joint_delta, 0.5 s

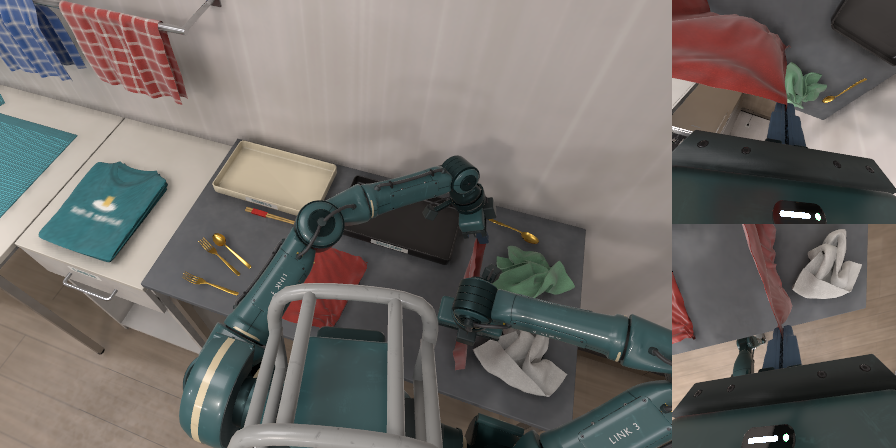R joints 132 41 -113 135 -74 79 87, 322 -155 254, 18 -11 -98, -2 -99 11, 2. L joints 105 -9 -108 44 133 -67 146, 552 -151 255, 1 -44 -90, 99 16 -7, 2. Torso joints 448. Base. Camera -58 -36 1122, 52 21 -83, 33 -94 -3

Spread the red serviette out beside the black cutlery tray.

R442387486478451464589498 L480568479594479549501498
